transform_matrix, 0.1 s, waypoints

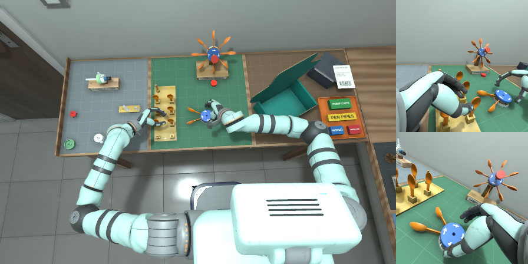R 497 87 50, -1 39 -92, 100 4 0, 67, tips 13 -1 105, 18 78 106, 3 79 106. L 470 279 91, -1 -82 -58, -100 0 1, 22, tips 13 -22 104, 18 -56 105, 3 -56 105. Base. Camera 161 147 967, 27 -1 -96, -5 -100 0
right matrix: -0.034 0.999 -0.013 0.497 0.921 0.036 0.388 0.087 0.389 0.001 -0.921 0.050; gripper: 0.067; thumb: 0.013 -0.001 0.105; index: 0.018 0.078 0.106; middle: 0.003 0.079 0.106
left matrix: 0.007 -1.000 -0.010 0.470 -0.576 0.004 -0.817 0.279 0.817 0.012 -0.576 0.091; gripper: 0.022; thumb: 0.013 -0.022 0.104; index: 0.018 -0.056 0.105; middle: 0.003 -0.056 0.105
base: 0.000 0.000 0.000

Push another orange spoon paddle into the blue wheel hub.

right matrix: -0.221 0.970 -0.102 0.497 0.894 0.243 0.376 0.087 0.390 -0.008 -0.921 0.050; thumb: 0.012 -0.001 0.105; index: 0.018 0.077 0.106
left matrix: 0.008 -1.000 -0.009 0.471 -0.577 0.003 -0.816 0.276 0.816 0.012 -0.577 0.089; thumb: 0.013 -0.021 0.104; index: 0.018 -0.057 0.105
base: 0.001 -0.001 0.000
